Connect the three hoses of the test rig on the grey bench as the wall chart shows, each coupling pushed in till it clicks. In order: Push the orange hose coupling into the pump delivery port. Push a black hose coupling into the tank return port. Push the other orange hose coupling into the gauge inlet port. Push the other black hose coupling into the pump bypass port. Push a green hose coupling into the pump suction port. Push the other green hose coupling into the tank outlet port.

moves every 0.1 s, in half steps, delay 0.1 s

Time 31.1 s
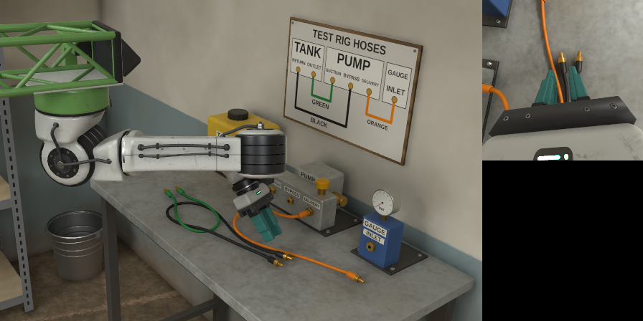C523 R525690568551580466444500417025e510611513

hold
R519498486500502500500
R539500473500504500500
R549510465500504500500
R548524467500504500500
R534540477
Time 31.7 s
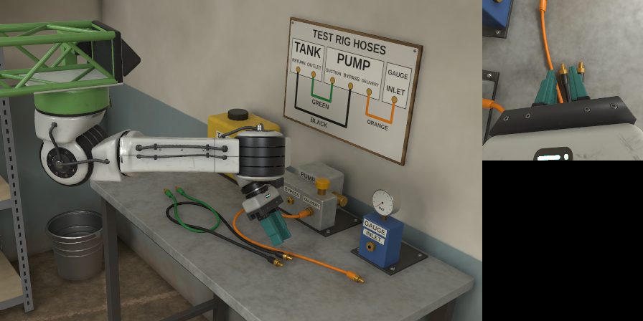C523 R533692562549580465442500418025e510611507

R514550490
R496536502
R489516510
R484504514
R481502514
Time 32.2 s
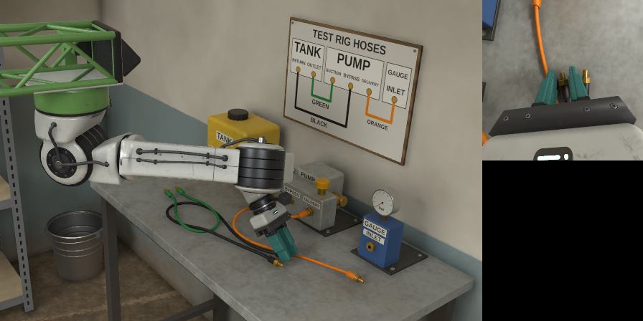C523 R535700561549580465442500419025e510617508

R481500514
R482500512
hold
R496500502
hold
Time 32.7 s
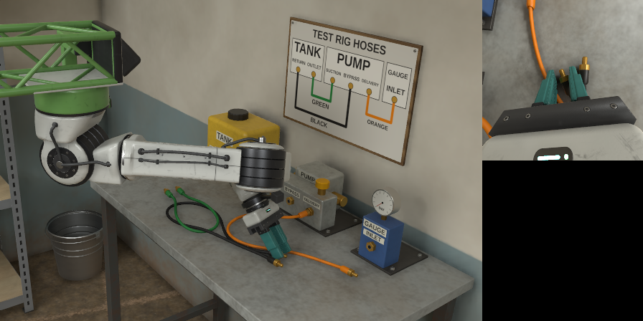C523 R531700564549580465442500419025e510617511

R500500500500500500475
hold
hold
hold
hold
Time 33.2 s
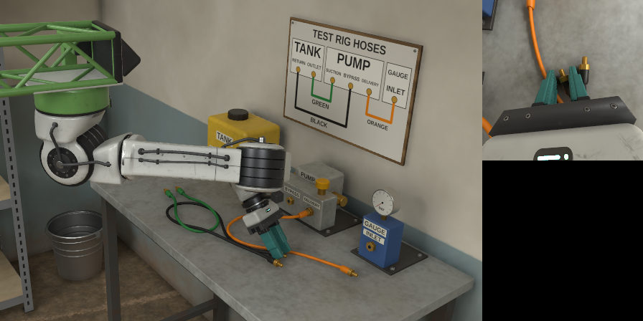C523 R531700564549580465442500419022e510617511

hold
hold
hold
hold
hold
R513500487
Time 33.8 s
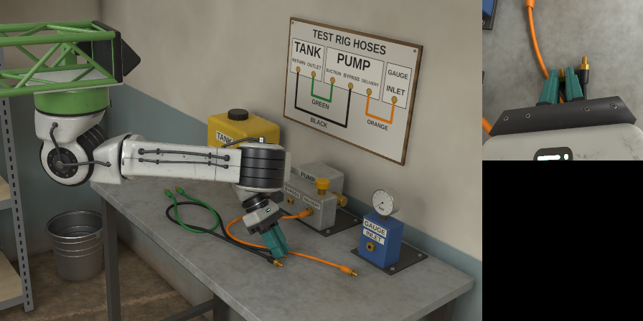C523 R531700564549580465442500419016e510617511

R528500475
R533500471
R529498474500500500510
R520498484500500500507
hold
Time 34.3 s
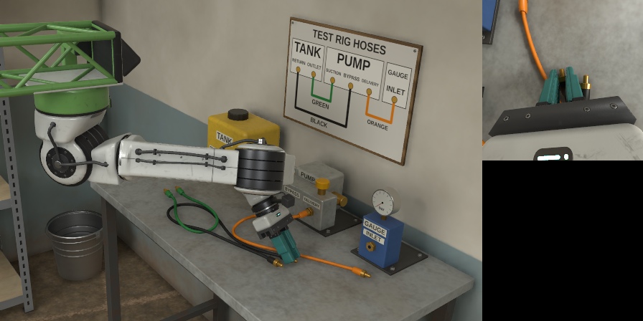C523 R538700558549580465442500419018e510616505

R500500500
R497500501
R492500505
R486500510
R482498512
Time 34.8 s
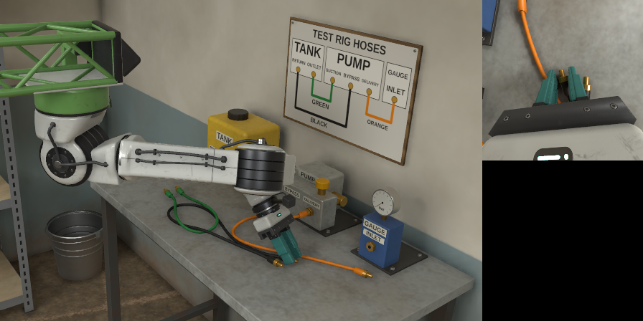C523 R537700559549580465442500419023e510616506

R483498511
hold
R496500502
hold
hold
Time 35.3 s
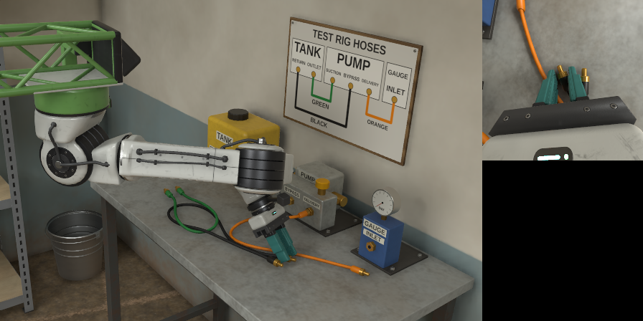C523 R534700561549580465442500419023e510617507

hold
R500500500500494500500
R499500502500488500500
R497498501500484500500
R497498501500484500500
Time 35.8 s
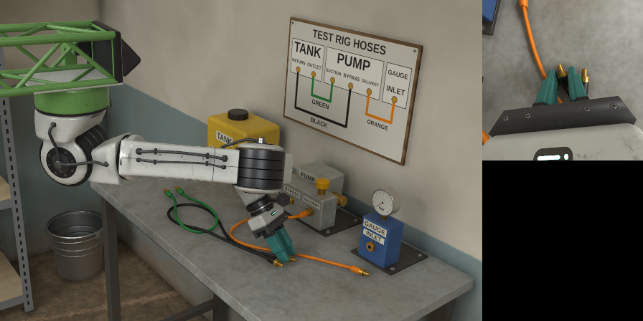C523 R534700561552580468448500415023e510616506

R500500500500484500500
R499500502500484500500
R491498503500488500500
R484498506500494500500
R488500504
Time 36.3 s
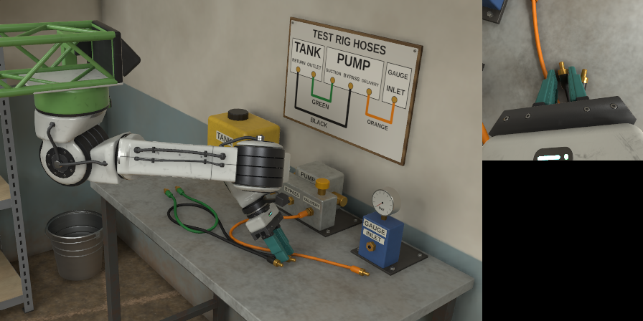C523 R532700562555580475458500409023e509614504

hold
hold
hold
R500500500500500500477
hold
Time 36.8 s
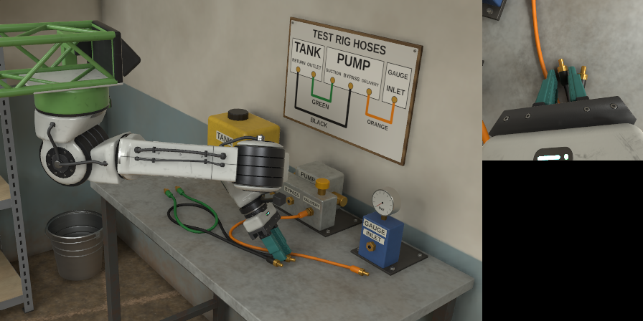C523 R532700562555580475458500409023e509614504

hold
hold
hold
hold
hold
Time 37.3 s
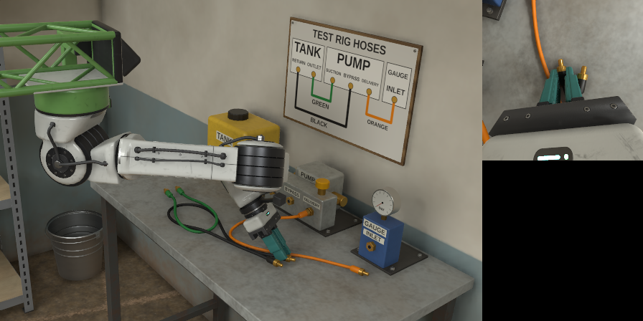C523 R532700562555580475458500409014e509614504

hold
R493476507500496500500
R484452514502494501500
R472430525502492501500
R459422533499488502500
R442434548499482502500
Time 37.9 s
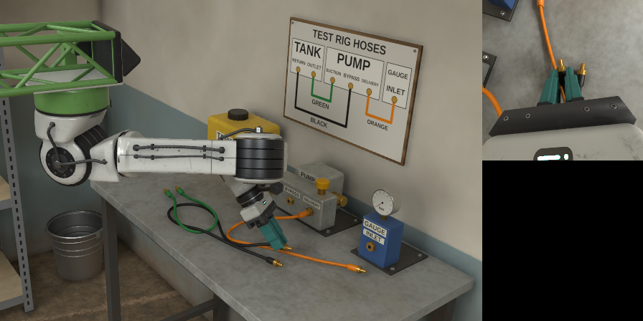C523 R527689566556580478463500407014e509606506

R429458559500478500500
R422476566500476500500
R418486568500474500500
R417492570502474501500
R417492570501474503500e497500586
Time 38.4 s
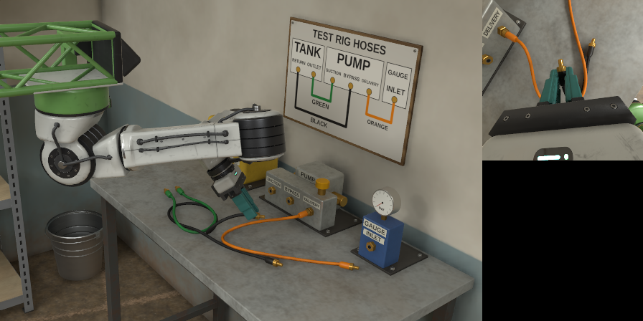C523 R507680583559580491485500401014e510603523

R418492571499474502500
R420492572500474500500
R424494577500474500500
R430496583500476500500
R438500588502476501500
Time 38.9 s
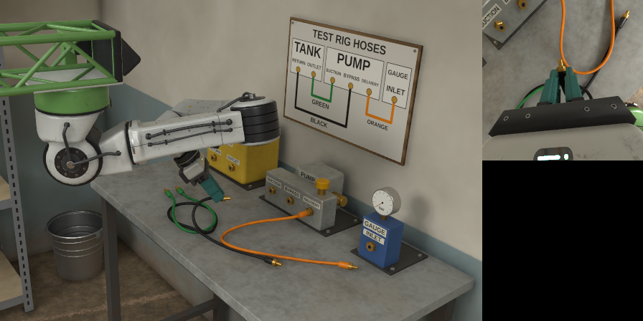C523 R486678603559580505509500400014e506604548

R448502595502476501500
R458504602502478501500
R466506604500480500500
R473508604500482500500
R478508605502482501500
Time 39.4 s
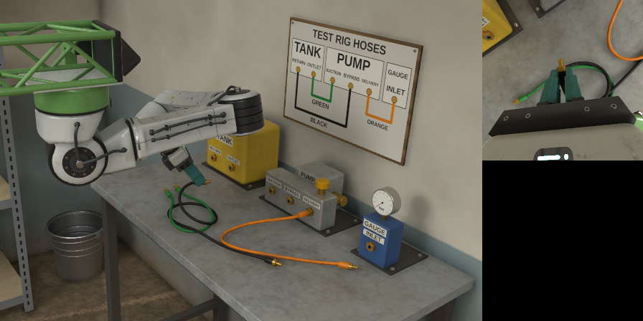C523 R474679630557581516529499404014e498608569

R481510607502482501500
R481508607502482501500
R481508607502482501500
R481510607502482501500
R484512606500482500500
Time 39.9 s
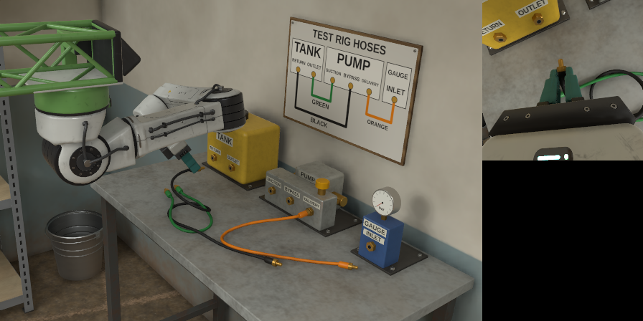C523 R469682659552581525544500410014e487613584

R490514603500482500500
R506518594502484501500
R522522583503484499500
R530524565503488499500
R527520546503492499500
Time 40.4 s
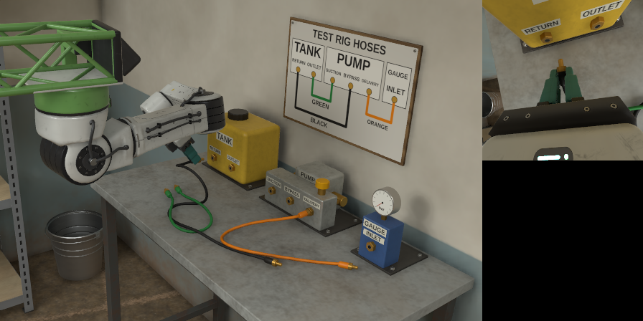C523 R469688684548582532557499418014e477619594

R516510523
R508502505
hold
R503500499500500500500
hold
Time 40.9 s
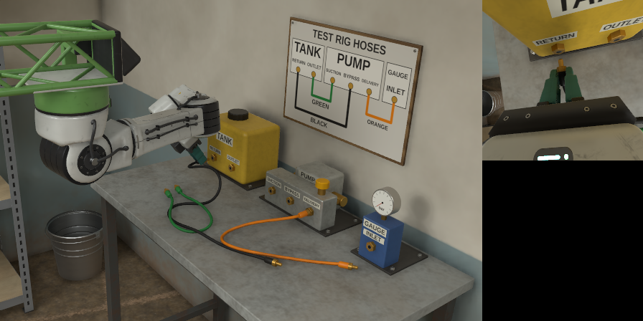C523 R472690689547581535559500419014e476621595

hold
hold
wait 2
R498498499
R503498502
R511498509
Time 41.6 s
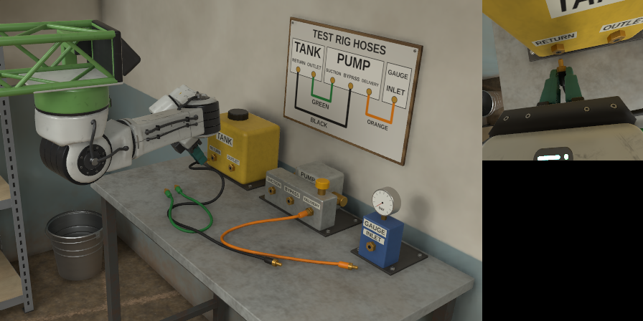C523 R472690689547581535559500419014e476621595

R514498511
R514498511
R514500511
R516500513
R519500515
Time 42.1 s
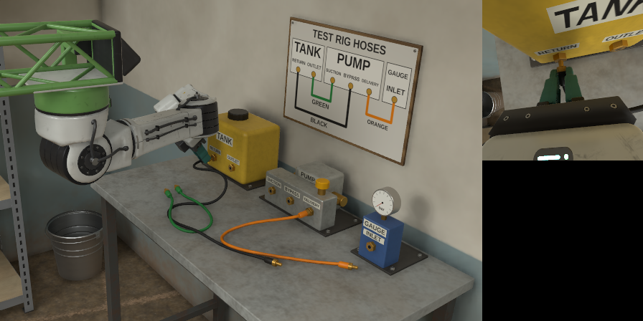C523 R476690692547582534559500419014e474621596

R522500517
R524500515
hold
R512500508
R503500502
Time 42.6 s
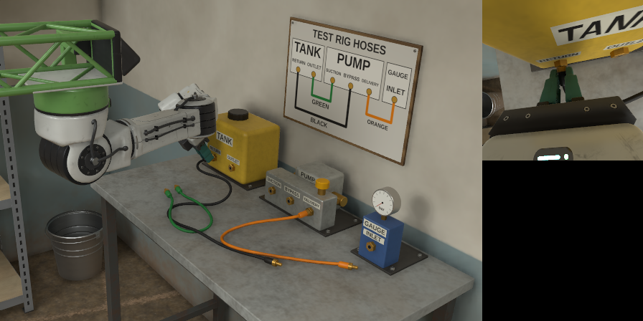C523 R478689693546582533559499419014e473622597

R501500498
R501500498
hold
hold
hold
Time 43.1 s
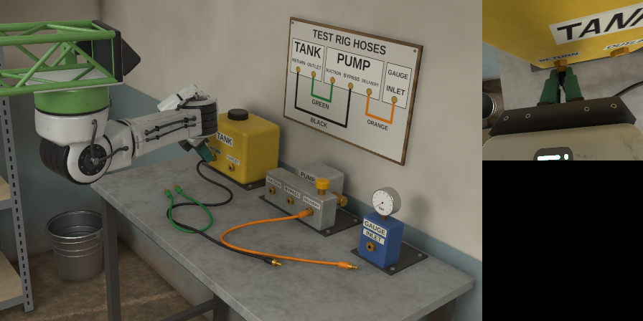C523 R478690693547581535559500419014e474622596

hold
hold
R500500500500500500515
hold
hold
hold
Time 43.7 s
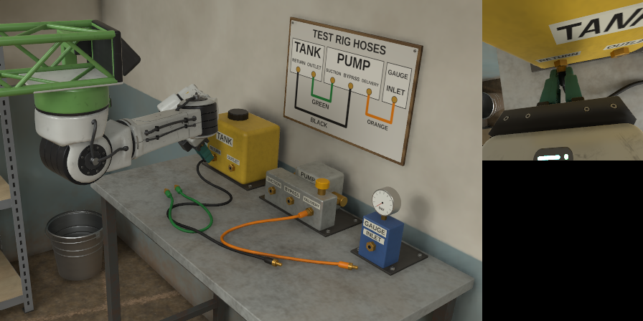C523 R478690693547581535559500420022e474622596

hold
hold
R498496499
R493482488
R485464476501500498500
R488446456
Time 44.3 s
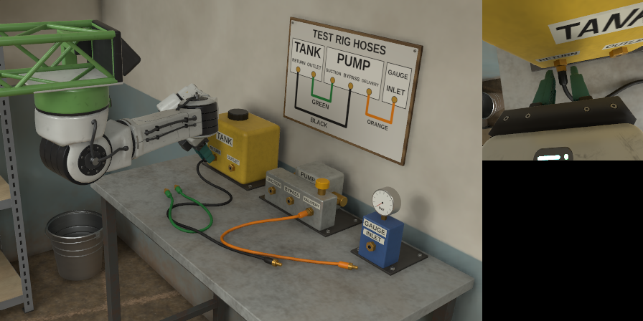C523 R477687691547581535559500419029e476619594

R496440436501504498500
R521454420501512498500
R545476412501516498500
R560490410498520499500e551474440
R565494411498522499500
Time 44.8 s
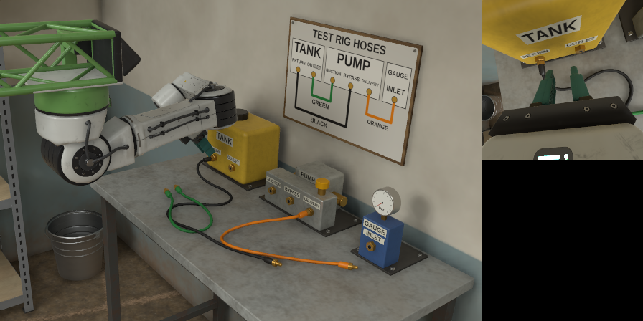C523 R482676672551580532552501415029e490609580

R565496411500522500500
R566496409500520500500
R565496411498520499500
R564498413498522499500
R564496413500522500500
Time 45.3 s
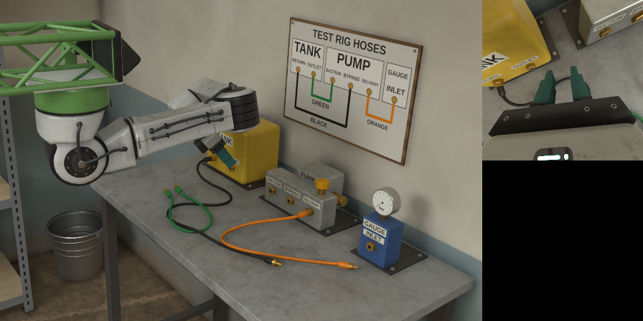C523 R499675648557579521535500406029e501606562

R563496410500520500500
R562496412498520499500
R564498413498520499500
R564500413501520498500
R564502413501520498500
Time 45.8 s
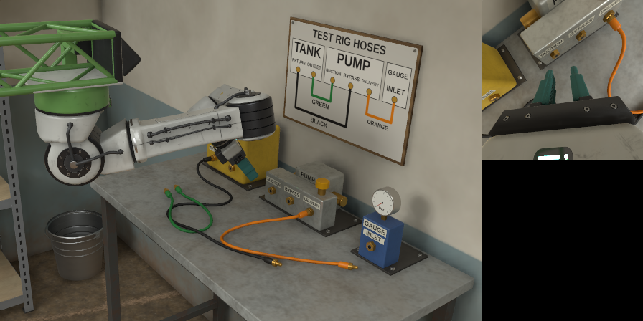C523 R516675624560579510516500401029e508603541

R564502413498520499500e509488434
R564502413498520499500
R564502413500520500500
R562504412500522500500
R562504412498522499500
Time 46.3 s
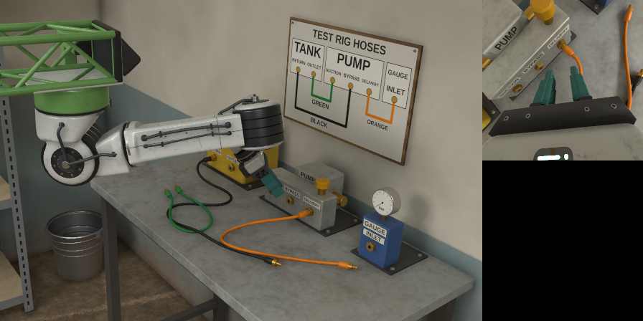C523 R533675600562579499498500400029e510601522

R563502414498520499500
R563502414501520498500
R563504414501520498500
R563508414498520499500
R561512413498520499500
